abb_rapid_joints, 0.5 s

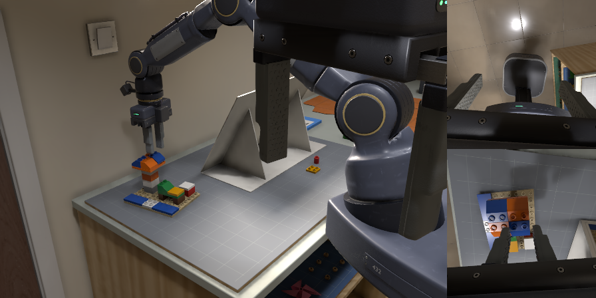R joints 68 40 -3 59 -6 62 -4, 246 -737 145, 0 0 -100, -90 -44 0, 31. L joints -31 28 -1 68 -17 94 30, 468 72 454, 0 0 -100, 0 -100 0, 110. Torso joints 575. Base. Camera 660 237 577, -50 -77 -39, -83 55 -3
T_ROB_R: MoveAbsJ [68.1,40.4,-2.7,59.1,-5.6,61.6,-3.9], vmax, fine, tool0;
T_ROB_R: g_MoveTo 31.1;
T_ROB_L: MoveAbsJ [-30.7,27.9,-1.3,67.7,-16.8,94.3,29.8], vmax, fine, tool0;
T_ROB_L: g_MoveTo 110.0;
Set_torso [574.6];
Set_base [0.0,0.0,0.0];

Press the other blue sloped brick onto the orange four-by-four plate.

T_ROB_R: MoveAbsJ [68.1,39.0,-2.7,62.8,-5.6,56.7,-3.8], vmax, fine, tool0;
T_ROB_R: g_MoveTo 27.0;
